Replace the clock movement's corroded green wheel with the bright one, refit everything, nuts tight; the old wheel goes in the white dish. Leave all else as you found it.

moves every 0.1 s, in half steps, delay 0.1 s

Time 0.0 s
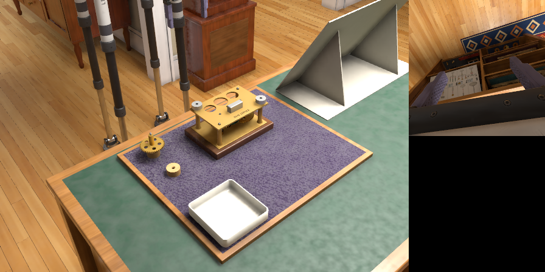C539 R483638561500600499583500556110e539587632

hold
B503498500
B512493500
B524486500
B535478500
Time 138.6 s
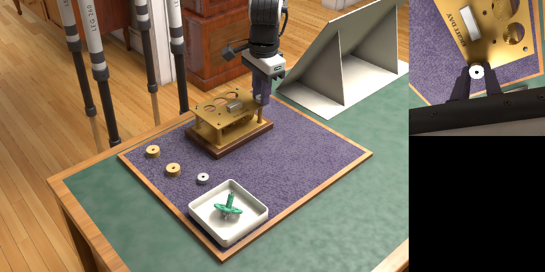C539 R531649469500600500461501592023e541594559

R498500499500618500500
R498500499498618499500
R498500499500620500500
R498500499500620500500
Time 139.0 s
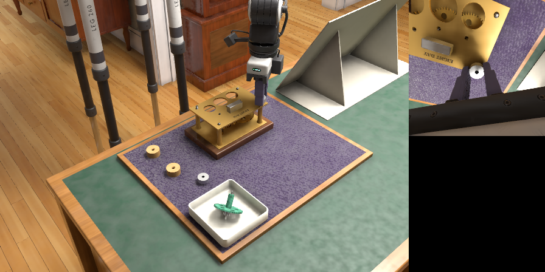C539 R531649469500600499543500590023e541594559

R498500499500618500500
R498500499500610500500e500508500
R498500499500572500500
hold
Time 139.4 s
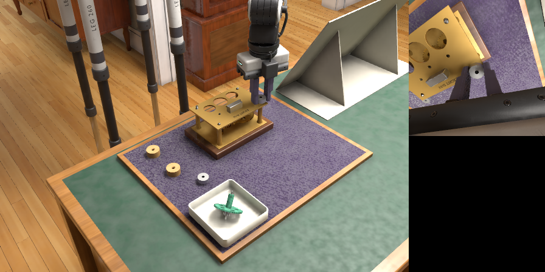C539 R530649469500600499596500529023e541595559

hold
hold
R498500499500500500510
R498498499500500500509
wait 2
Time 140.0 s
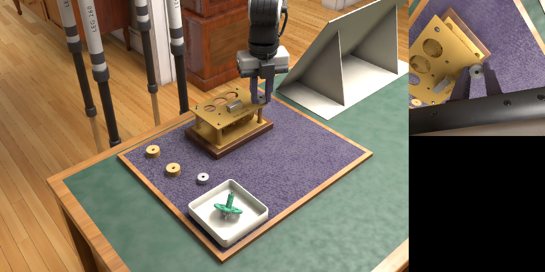C539 R530649469500600499599500517023e541595559

R500500500
hold
R502502501500474500500
R500500500500430500500
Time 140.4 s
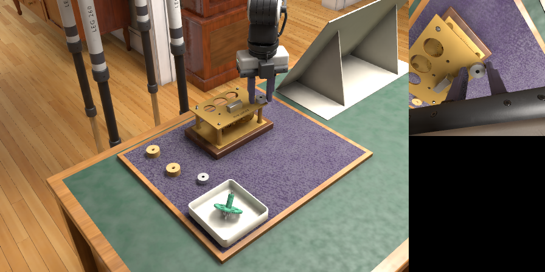C539 R530649469500600499599500517032e541595558

R500500500500396500500
R500500500500384500500
R500500500499382502500e501504503
R500498500499382502500
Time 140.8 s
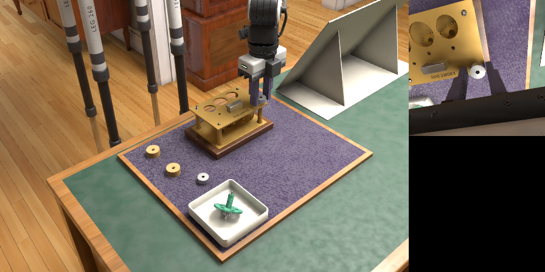C539 R530649469501600499570500572032e541594558

R500500500500382500500
R500502500500382500500
R500500500500382500500
R501498503500380500500
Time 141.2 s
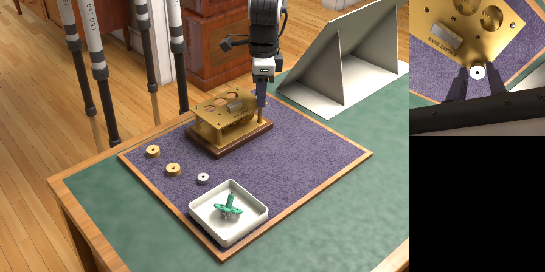C539 R530649468500600499493501600032e541594559

R500500500500380500500
R500500500500382500500e500504500
R500500500499382502500
R500500500499382502500
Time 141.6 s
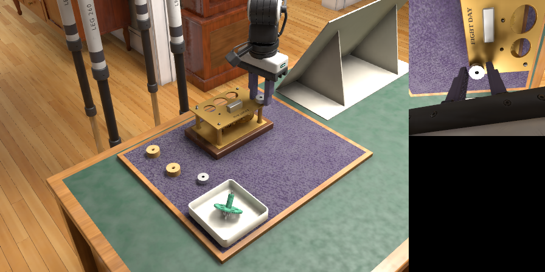C539 R530649469501600499420501560032e541593559

R500498500500382500500
R500500500500382500500
R500500500500382500500
R500500500500382500500
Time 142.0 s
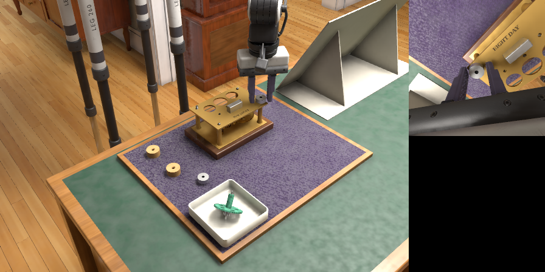C539 R530649469500600499402500480032e541592559

R500500500500382500500
R500500500500382500500
R500500500499382502500
R500500500499382502500
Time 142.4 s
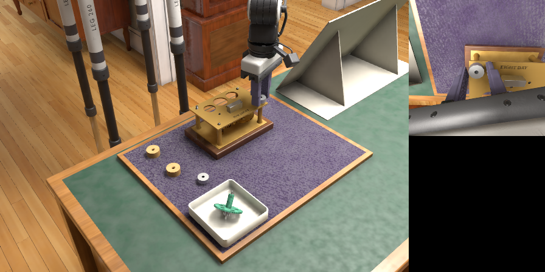C539 R530649469501600499450500414032e541591559

R500500500500382500500e499498497
R500500500502382501500
R500500500502382501500
R500500500500382500500
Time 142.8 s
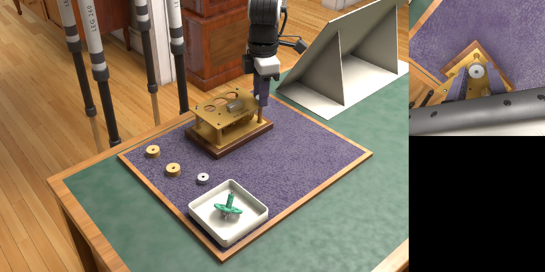C539 R530649469501600499521499402032e541590559

R499500502500406500500
R499500502500452500500
R500500500
hold
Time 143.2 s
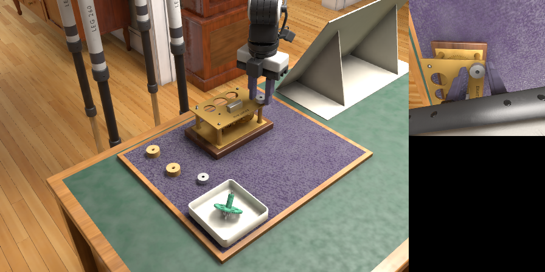C539 R530649469500600499581499441032e540587559

hold
R500500500500500500468
hold
hold
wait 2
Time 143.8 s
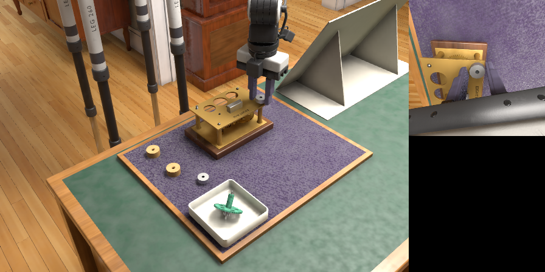C539 R530649469501600499582499442025e540587559

hold
R500500500500526500500
R500500500500570500500
R500500500500604500500
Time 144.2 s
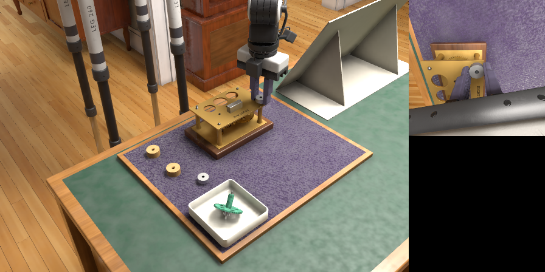C539 R530649469501600499573499432023e540588559

R500500500500616500500
R500500500500618500500e502516501
R500500500500618500500
R500500500500618500500
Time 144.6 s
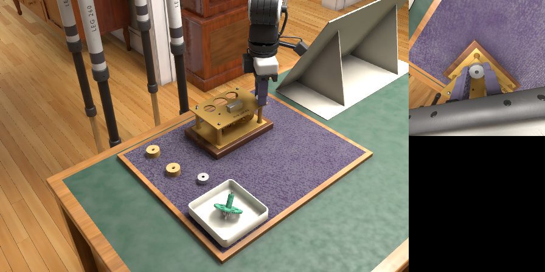C539 R530649469500600499511499401023e541590559

R500500500500618500500
R500500500500618500500
R500500500500618500500
R498500499500618500500
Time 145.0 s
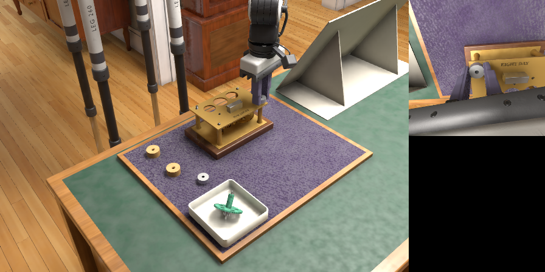C539 R530649469500600499433500426023e541591559

R498500499498618499500
R498500499498618499500
R498500499500620500500
R498500499500620500500
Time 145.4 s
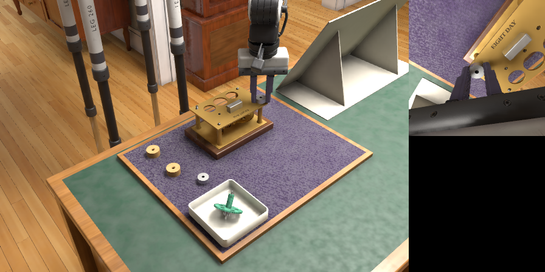C539 R530649469500600499401500511023e541592559

R498500499500618500500
R498500499500618500500
R498500499498618499500
R498500499498618499500e501512503
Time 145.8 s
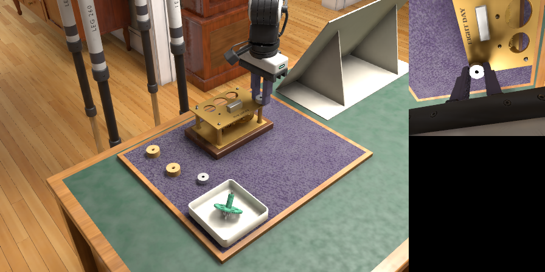C539 R530649469500600499443501582023e541593559

R498500499500618500500
R498500499500620500500
R498500499498620499500
R498500499498618499500
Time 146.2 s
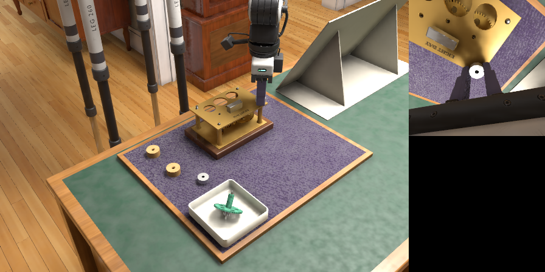C539 R531649469500600499524500597023e541594559

R498500499500618500500
R498500499500618500500
R498500499500618500500
R498500499500594500500
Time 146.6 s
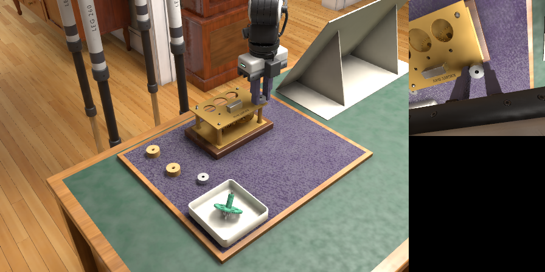C539 R530649469500600499583500556023e541595559

R498500499500548500500
R498500499500514500500
hold
hold
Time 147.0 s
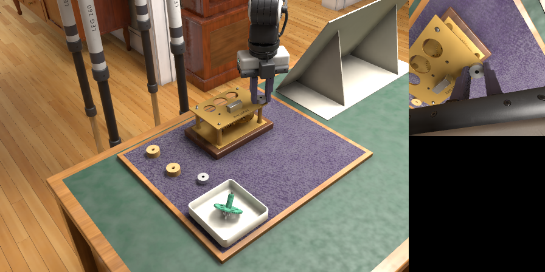C539 R530649469500600500599500517023e541595559

R498500499500498500510
R498500499500498500509
hold
hold
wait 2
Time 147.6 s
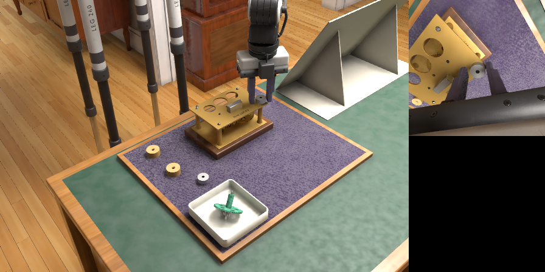C539 R530649469500600499599500517032e541595558

R502500501500476500500
R502500501500430500500e500504500
R500500500500396500500
R500500500500382500500
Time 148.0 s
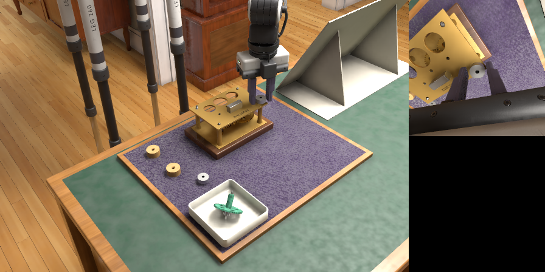C539 R530649469500600499593500538032e541595559

R500498500500382500500
R500500500500382500500
R500500500500382500500e500500504
R500500500500382500500
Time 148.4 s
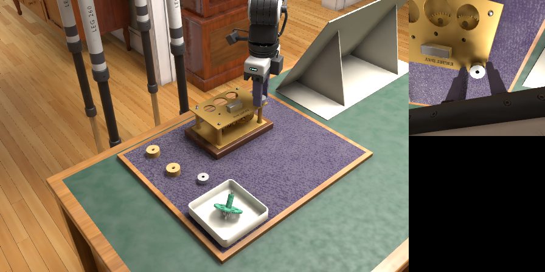C539 R530649469500600499544500590032e541594559

R500500500499382502500
R500498500500382500500
R499500502500382500500e501502503
R500500500500382500500
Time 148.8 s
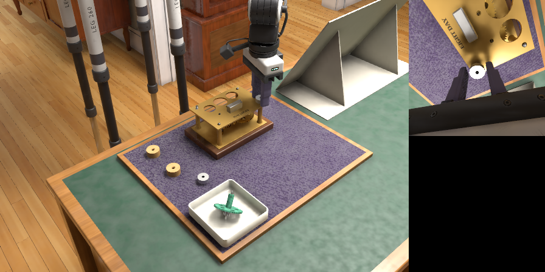C539 R530649469500600499462501592032e541593559

R500502500499382502500
R500502500500382500500
R500500500500382500500
R500498500500382500500
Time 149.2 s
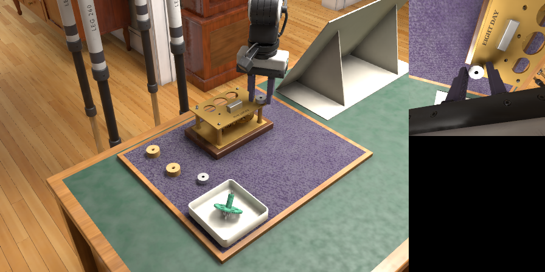C539 R530649469500600499405500533032e541593559

R500500500500382500500
R500500500500382500500
R500500500500382500500e500500500
R500500500500382500500
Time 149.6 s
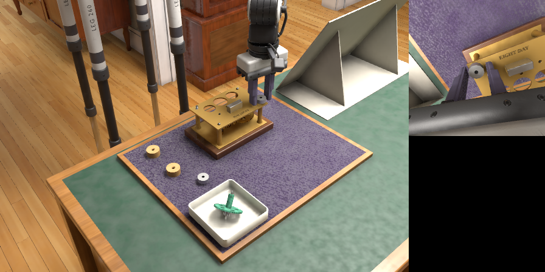C539 R530649469500600499419500442032e541591559

R500500500500382500500
R500500500500382500500
R500500500499380502500
R500500500499380502500
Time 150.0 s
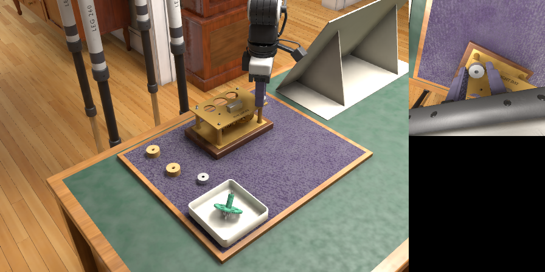C539 R530649469501600499489499401032e541590559

R502500501500382500500e500498500
R500500500502382501500
R500500500500408500500
R500500500500452500500
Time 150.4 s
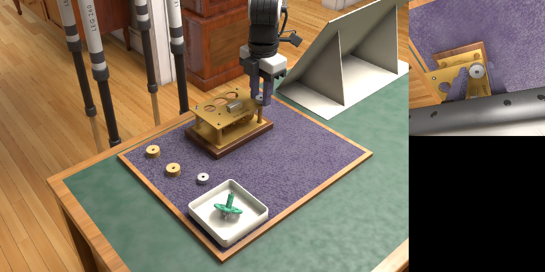C539 R530649469500600499568499426032e541589559

hold
hold
hold
R500500500500500500468
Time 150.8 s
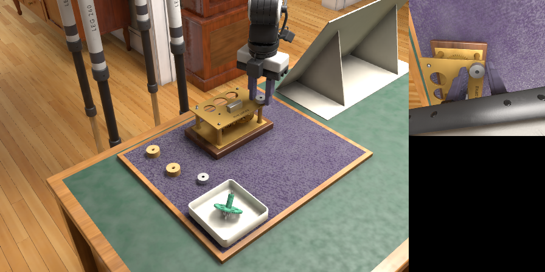C539 R530649469500600499582499442032e541589559

hold
hold
hold
hold
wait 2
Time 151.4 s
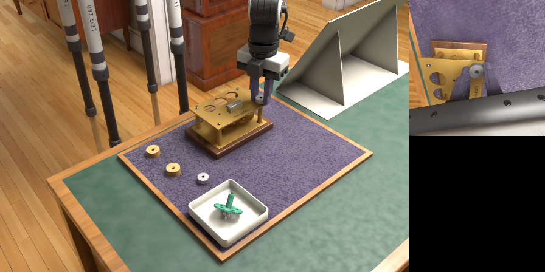C539 R530649469500600499582499443023e541589559

hold
R500500500500526500500
R500500500500570500500
R500500500500604500500
R500500500500616500500
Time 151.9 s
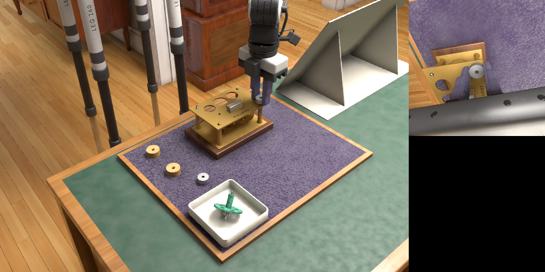C539 R530649469500600499560499420023e541589559

R500500500500618500500
R500500500500618500500
R500500500498618499500
R500500500498620499500
